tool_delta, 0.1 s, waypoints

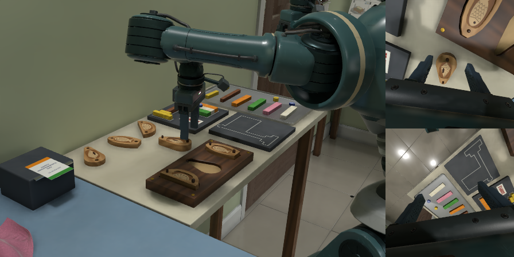R 304 324 1278, 0 100 0, -86 0 -51, 110. L 10 503 1129, 1 100 1, -33 2 -94, 67. Base. Camera 1384, 1 41 91, 100 -4 0

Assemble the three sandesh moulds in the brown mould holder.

R500500500 L479495508500499494500 B500500500
